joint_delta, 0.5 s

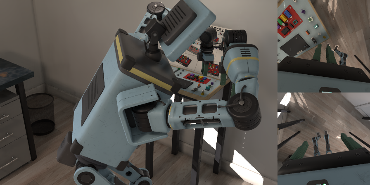R joints 134 31 -65 109 -67 115 -95, 411 -132 1102, 0 0 -100, 0 -100 0, 110. L joints -11 125 41 112 112 -75 43, 465 328 952, 0 0 -100, 0 -100 0, 17. Torso joints 355. Base. Camera -87 -1296 1757, 11 87 -48, 99 -12 0

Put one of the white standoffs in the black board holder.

R500500500501500500500500 L412487451483421599483500 B500500500
